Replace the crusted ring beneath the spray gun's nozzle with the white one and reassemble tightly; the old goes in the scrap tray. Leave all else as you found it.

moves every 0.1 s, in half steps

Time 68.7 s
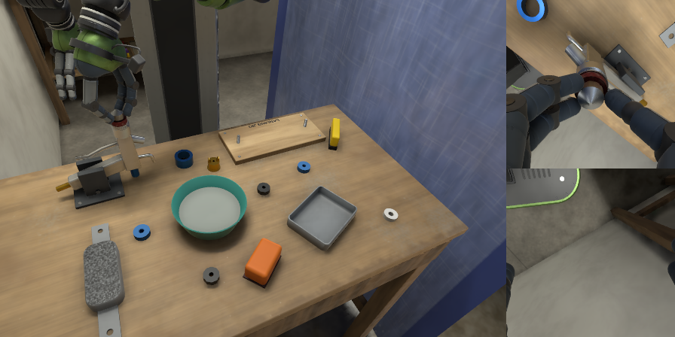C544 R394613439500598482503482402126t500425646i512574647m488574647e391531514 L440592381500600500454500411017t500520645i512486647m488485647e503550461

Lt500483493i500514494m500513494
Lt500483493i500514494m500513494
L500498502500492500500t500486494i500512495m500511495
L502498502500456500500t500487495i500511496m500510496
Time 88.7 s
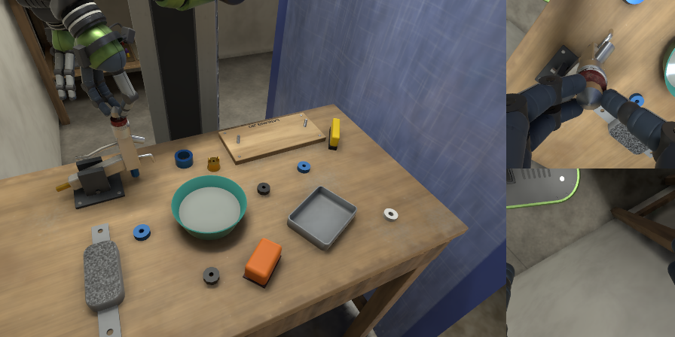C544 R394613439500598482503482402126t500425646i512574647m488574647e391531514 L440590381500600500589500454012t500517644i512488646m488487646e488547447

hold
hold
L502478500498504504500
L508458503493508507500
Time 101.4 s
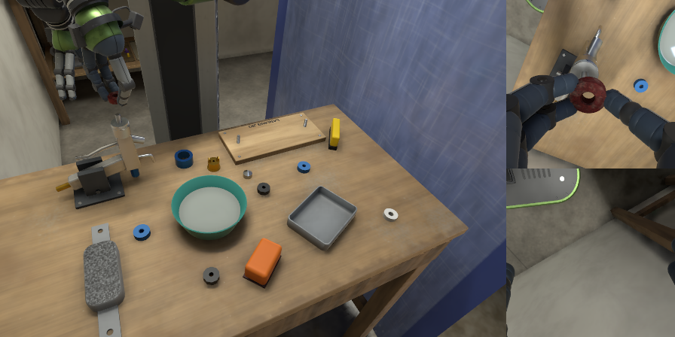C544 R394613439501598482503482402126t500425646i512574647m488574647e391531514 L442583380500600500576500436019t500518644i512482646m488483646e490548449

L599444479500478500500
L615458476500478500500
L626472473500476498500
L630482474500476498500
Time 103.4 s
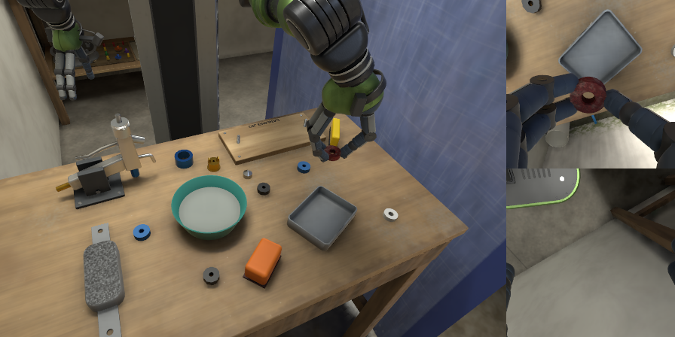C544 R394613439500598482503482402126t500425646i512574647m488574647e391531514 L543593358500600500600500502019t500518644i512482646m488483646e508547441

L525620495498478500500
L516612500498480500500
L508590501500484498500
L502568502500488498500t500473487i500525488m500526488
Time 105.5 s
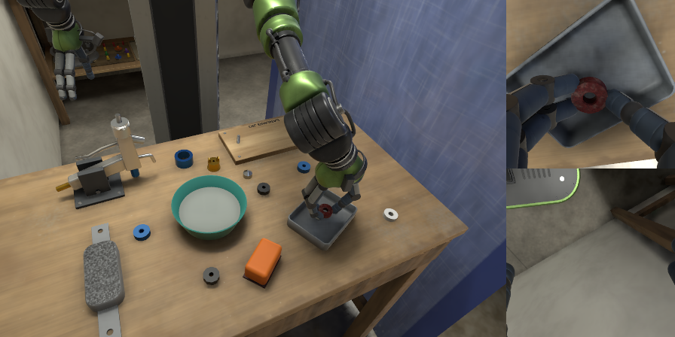C544 R394613439500598482503482402126t500425646i512574647m488574647e391531514 L547630356500600501599500517020t500520645i512482645m488483646e511544432

L498530502t500486495i500512495m500513495
L498522502t500486496i500512496
Li500511496m500512496
Lt500486496
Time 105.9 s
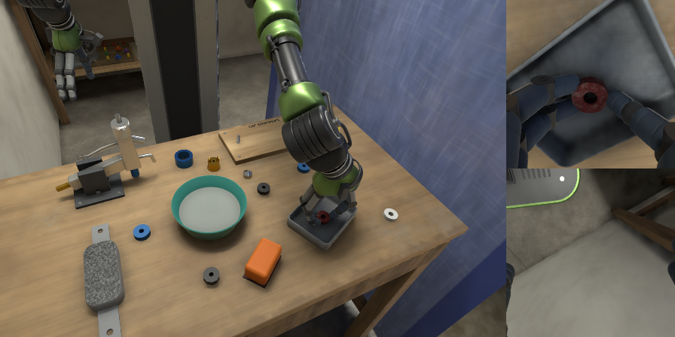C544 R394613439500598482503482402126t500425646i512574647m488574647e391531514 L546635356500600500599500517020t500520645i512483645m488483646e511544430

L500500502t500486495
hold
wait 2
Lt500490497i500508497m500509497
L500500502500498502500t500497499i500503499m500503499
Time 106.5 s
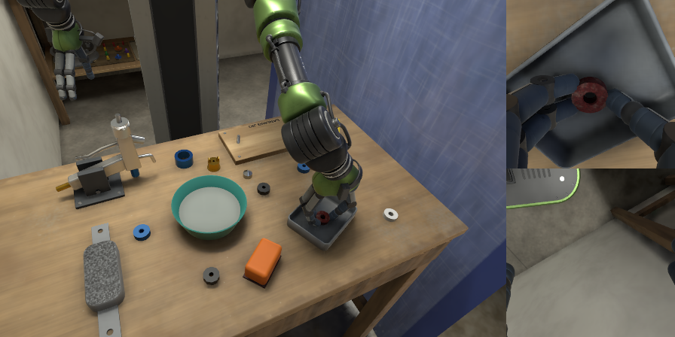C544 R394613439500598482503482402126t500425646i512574647m488574647e391531514 L546635356500600500599500517020t500520645i512482645m488483646e511544430

Lt500501500i500499500m500499500
L500496502500500500500
L500480502t500502500i500499500m500499500
L502458502t500503500i500498500m500498500
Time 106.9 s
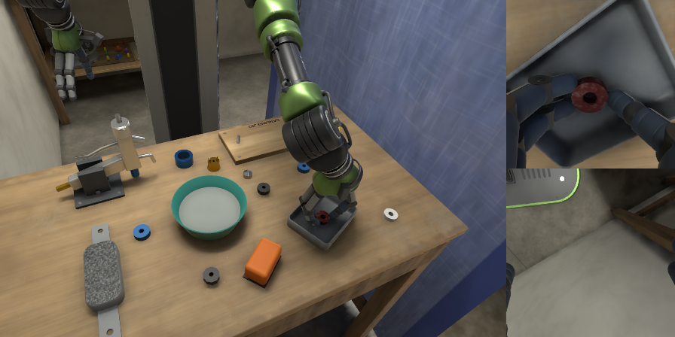C544 R394613439500598482503482402126t500425646i512574647m488574647e391531514 L546634356500600500599500517024t500522645i512480645m488481647e511544430

L508432501t500508500i500491500m500490500
L518416504i500491501
L547422509i500494501
L577440514i500497501
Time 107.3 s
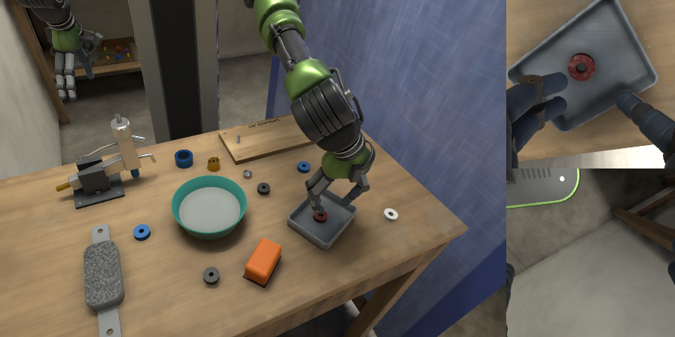C544 R394613439500598482503482402126t500425646i512574647m488574647e391531514 L550622356500600500599500517040t500530646i512472646m488472647e511545435

L603464517
L613482518
L616494521
L614500521
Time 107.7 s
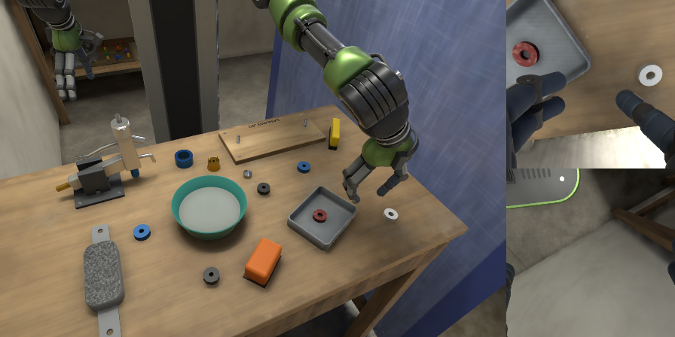C544 R394613439500598482503482402126t500425646i512574647m488574647e391531514 L566617359500600500599500517042t500530645i512472647m488471647e517544433

L603512519
L587524518
L559536512
L533538508
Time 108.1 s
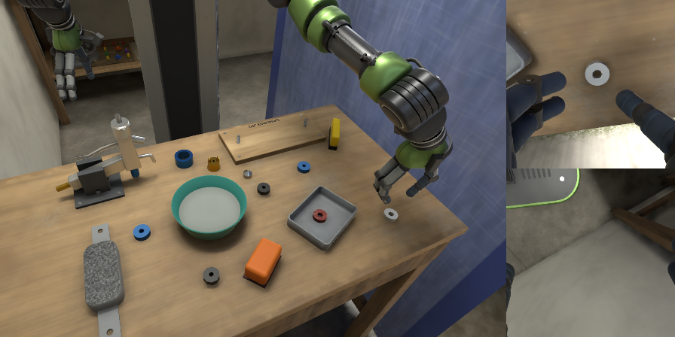C544 R394613439500598482503482402126t500425646i512574647m488574647e391531514 L584621362499600500599500517042t500530645i512472647m488471647e524542430

L512526503
hold
L500500502
hold
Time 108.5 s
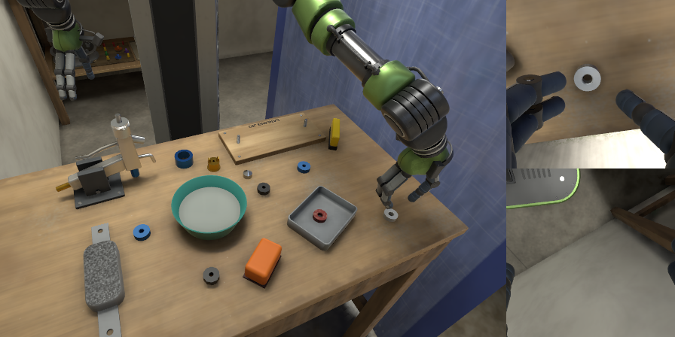C544 R394613439500598482503482402126t500425646i512574647m488574647e391531514 L586625362500600500599500517042t500530645i512472647m488471647e525541428

hold
L498520498
L498542496
L498554496
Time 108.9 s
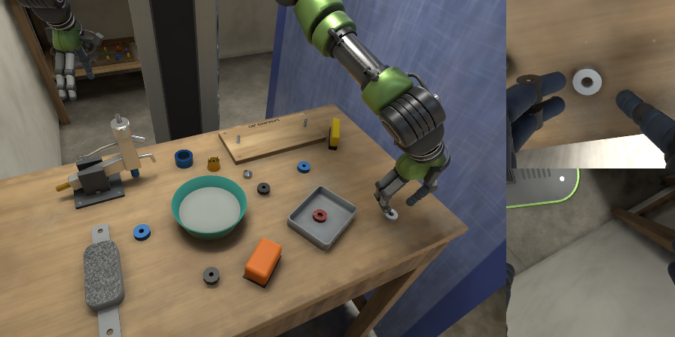C544 R394613439500598482503482402126t500425646i512574647m488574647e391531514 L586629362500600500599500517042t500530645i512472647m488471647e526540427

L498550498
L498538500498500500500
L498528502
hold
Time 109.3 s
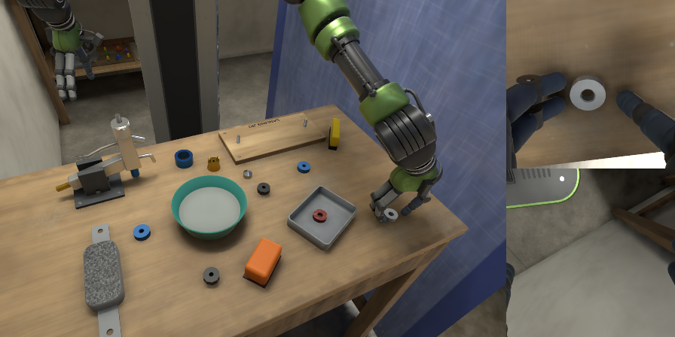C544 R394613439500598482503482402126t500425646i512574647m488574647e391531514 L586636361500600500599500517042t500530645i512471647m488471647e529537422

hold
hold
Lt500496500i500504500m500504500
Lt500495500i500505500m500505500
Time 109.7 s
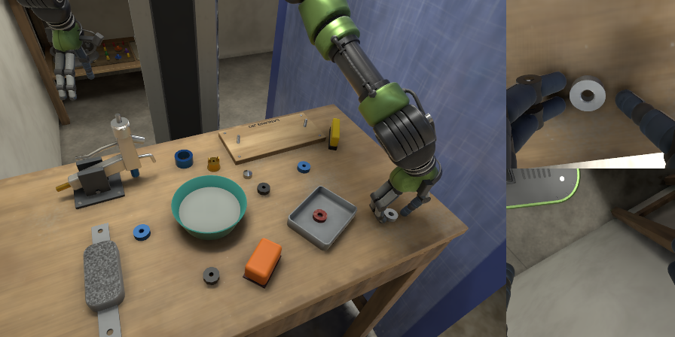C544 R394613439500598482503482402126t500425646i512574647m488574647e391531514 L586636361500600500599500517041t500530645i512472647m488472647e529537422

Lm500505500
Lt500495500i500505500m500505500
Lt500495500i500505500m500505500
Lt500495500i500505500m500505500
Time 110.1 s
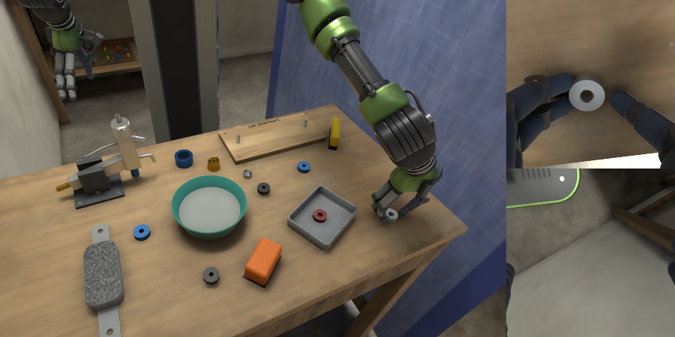C544 R394613439500598482503482402126t500425646i512574647m488574647e391531514 L586636361500600500599500517028t500524645i512478647m488478647e529537422

Lt500495500i500505500m500505500
Lt500495500i500505500m500505500
Lt500495500i500505500m500505500
Lt500497499i500502499m500502499
Lt500491497i500506498m500506498
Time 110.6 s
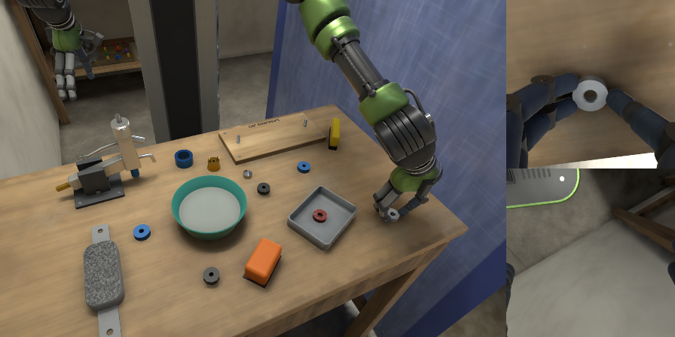C544 R394613439500598482503482402126t500425646i512574647m488574647e391531514 L586636361500600500599500517023t500522646i512481647m488482647e529537422

Lt500485494i500510496m500510496
Lt500483494i500512496m500512496
L498502502t500484494i500512496m500512496
hold
hold
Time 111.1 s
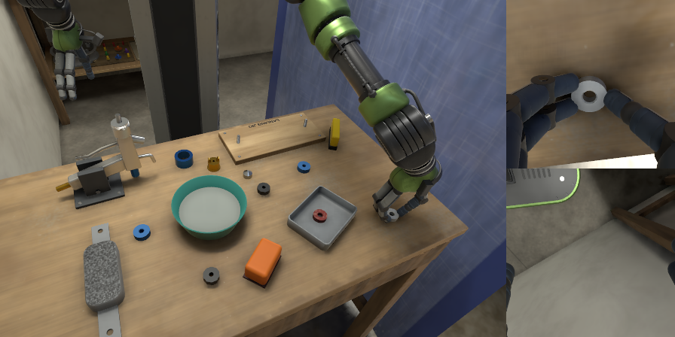C544 R394613439500598482503482402126t500425646i512574647m488574647e391531514 L586636361500600500599500517020t500520645i512482646m488483646e529537422

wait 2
L498478502
L498450502
L498414502500506500500
L494388503500510500500
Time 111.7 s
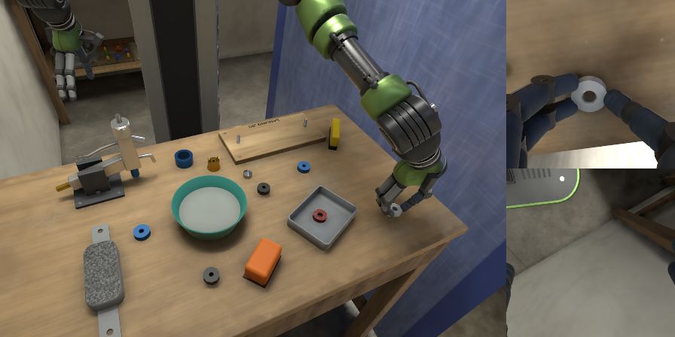C544 R395613439500598482503482402126t500425646i512574647m488574647e391531514 L586631361500600500599500517020t500519645i512482646m488483646e526540426

L489372505500514500500
L483366504500516500500
L475366505500516500500
L465366506500516500500
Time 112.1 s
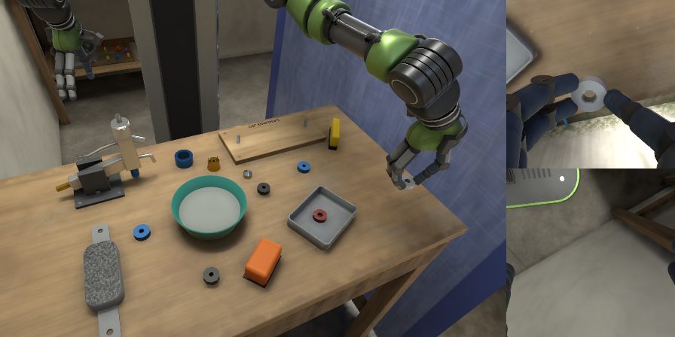C544 R394613439500598482503482402126t500425646i512574647m488574647e391531514 L584610362500600499600500509020t500519645i512482646m488483646e521544434

L453370507502516500500
L441376510502516502500
L424388512502516502500
L408400514500518502500
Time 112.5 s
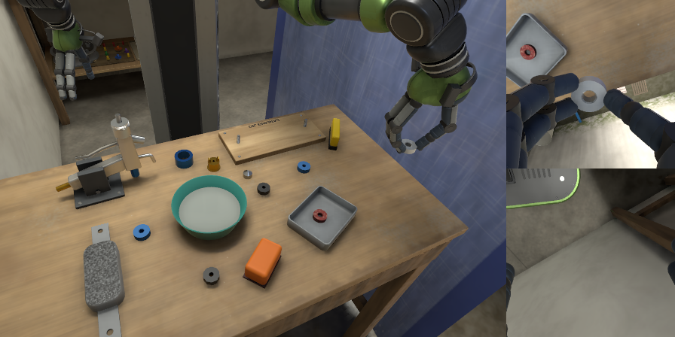C544 R394613439500598482503482402126t500425646i512574647m488574647e391531514 L576588363500600500600500499020t500519645i512482646m488483646e517546438

L392418516500518500500
L381436517500516500500
L371458518502516500500
L367476518502516502500
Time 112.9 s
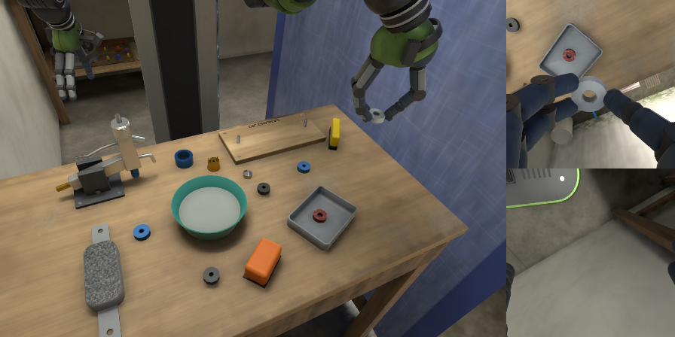C544 R394613439500598482503482402126t500425646i512574647m488574647e391531514 L558574365501600499599499489020t500519645i512482646m488483646e510548444

L363490519502516502500
L363496519500516502500
L363500519500516502500
L363502519500516502500
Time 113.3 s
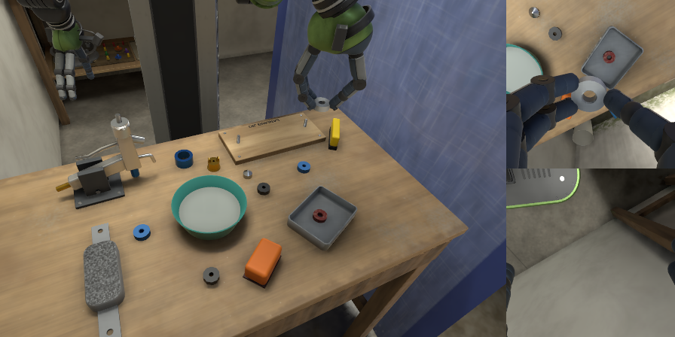C544 R394613439500598482503482402126t500425646i512574647m488574647e391531514 L531572369500600499598499478020t500519645i512482646m488483646e505549452

L363502519502516502500
L363500519502516502500
L363500519500516502500
L363500517500516502500
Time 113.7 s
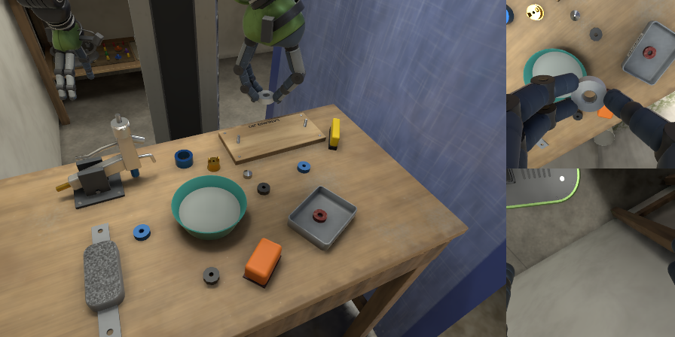C544 R394613439500598482503482402126t500425646i512574647m488574647e391531514 L511572372500600500595500470020t500519645i512482646m488483646e503549456

L363502517500516502500
L363502517500516500500
L363502519500518502500
L363502519498520502500
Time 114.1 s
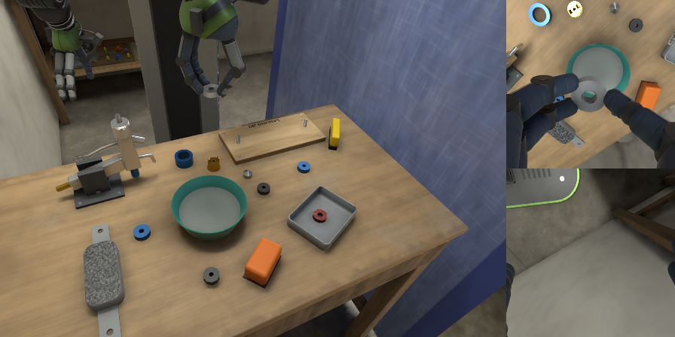C544 R394613439500598482503482402126t500425646i512574647m488574647e391531514 L484572375501600499591499460020t500519645i512482646m488483646e501549455

L363504519496522504500
L363508519493522505500
L365516519495522506500
L367526518500518504500t500486495i500513495m500513495
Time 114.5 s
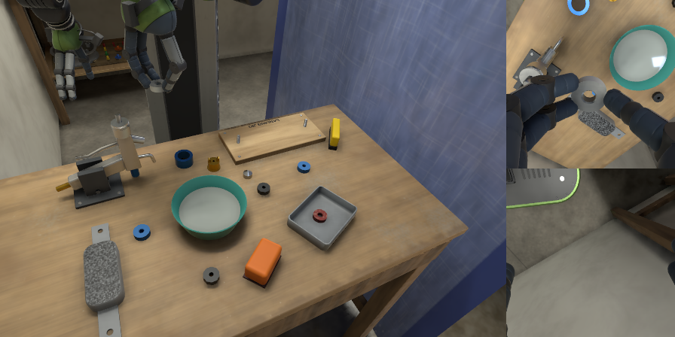C544 R394613439500598482503482402126t500425646i512574647m488574647e391531514 L461573378499600496585499448020t500519645i512482646m488483646e496549452

L380544515504512500500
L398558513506508497500
L433564509506506497500
L463556506
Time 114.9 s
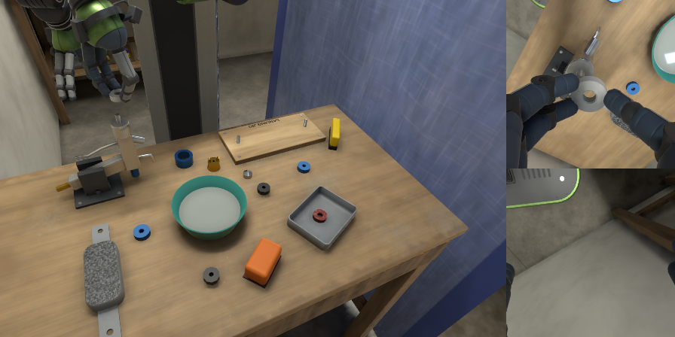C544 R394613439500598482503482402126t500425646i512574647m488574647e391531514 L442582380500600499582499443020t500520645i512482646m488483646e489547448

L486536502502504502500
L496518504500502502500
hold
hold
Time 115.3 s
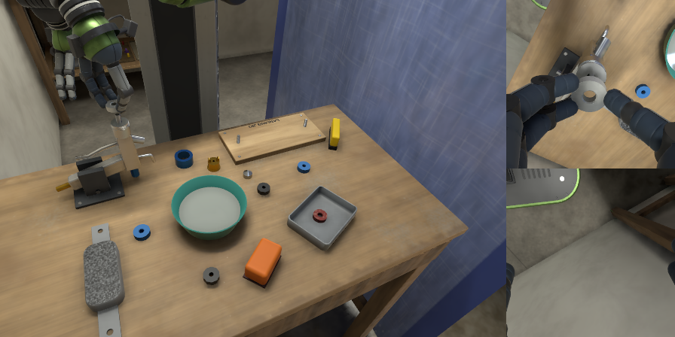C544 R394613439500598482503482402126t500425646i512574647m488574647e391531514 L440587381500600500581500441020t500520645i512482646m488483646e489547448

hold
L502506500
L502512500
L502516500
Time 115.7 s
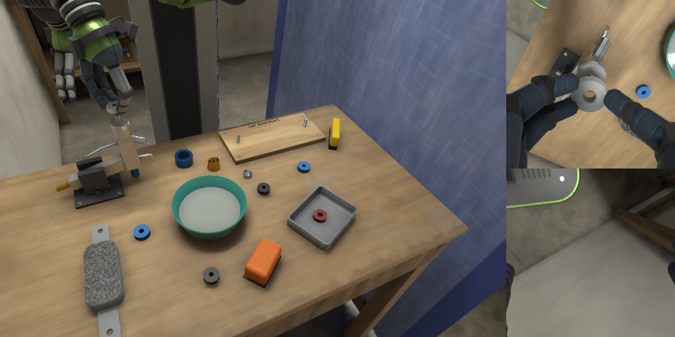C544 R394613439501598482503482402126t500425646i512574647m488574647e391531514 L440587381500600500581500441020t500520645i512482646m488483646e489547448

L502516500
L502514500
L502512502
L502508502
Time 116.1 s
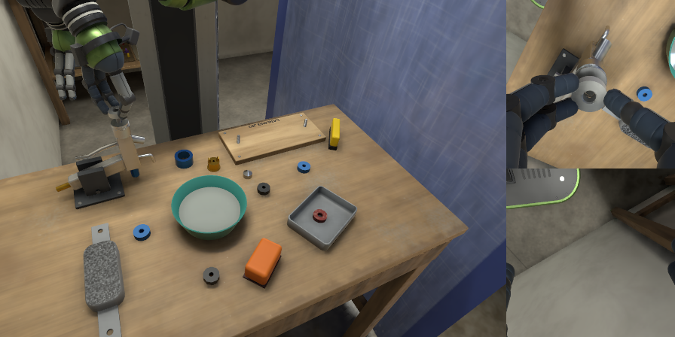C544 R394613439500598482503482402126t500425646i512574647m488574647e391531514 L440590381500600500581500441020t500520645i512482646m488483646e489547448

hold
hold
L500508500t500484494i500514495m500514495
L500516500t500483493m500515494
L502522502
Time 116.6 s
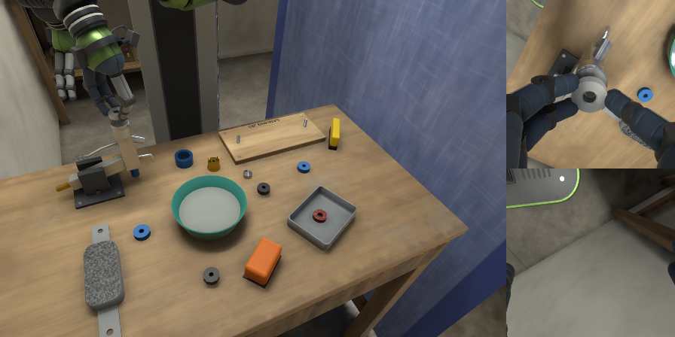C544 R394613439500598482503482402126t500425646i512574647m488574647e391531514 L440591381500600500581500442020t500519645i512482646m488483646e489547448

L502526502t500482493i500515494
L502526502t500481493i500516494m500516494
L500528502t500480492i500517494m500517494
L500528502t500479492
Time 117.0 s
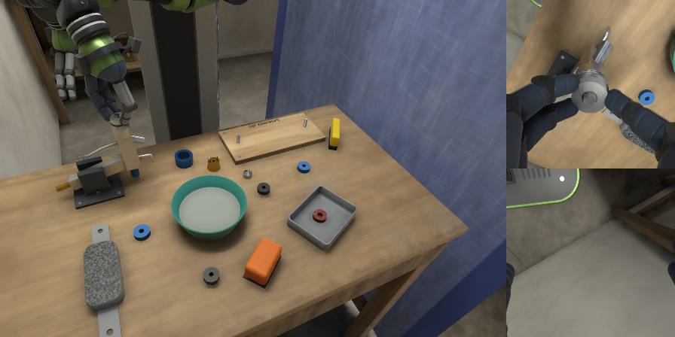C544 R394613439500598482503482402126t500425646i512574647m488574647e391531514 L440595381500600500581500442019t500520644i512483646m488483646e490548449

L500528502
L502526502t500478491i500516494m500516494
hold
L502516502
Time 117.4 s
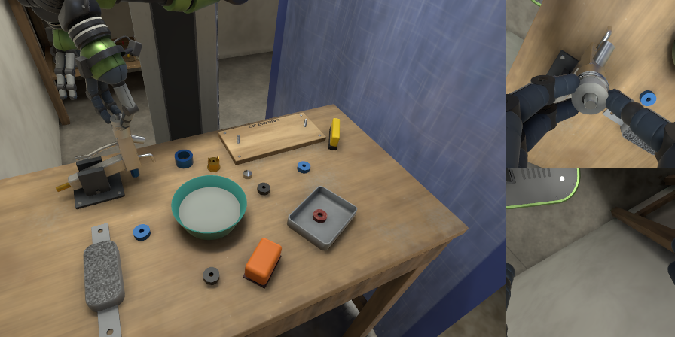C544 R394613439500598482503482402126t500425646i512574647m488574647e391531514 L440596381499600499581500442019t500520644i512483645m488484645e490547449

L502506502t500482493i500513496m500513496
L502502502t500494498i500504499m500504499
L502498502t500501500i500499500m500499500
L502496502t500502500i500498500m500498500
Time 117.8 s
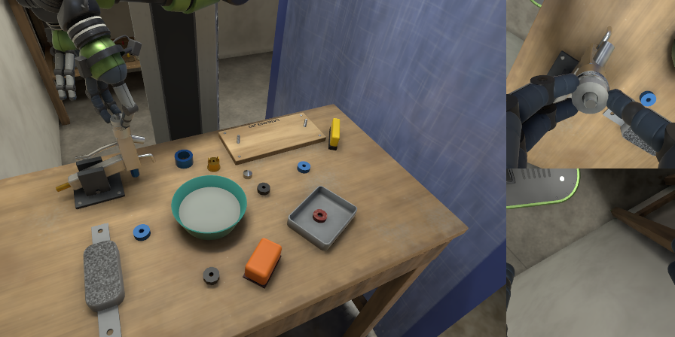C544 R394613439500598482503482402126t500425646i512574647m488574647e391531514 L440595381500600500581500442022t500521645i512482645m488483646e490548449

L502494502
L502484500
L502474500
L502478500
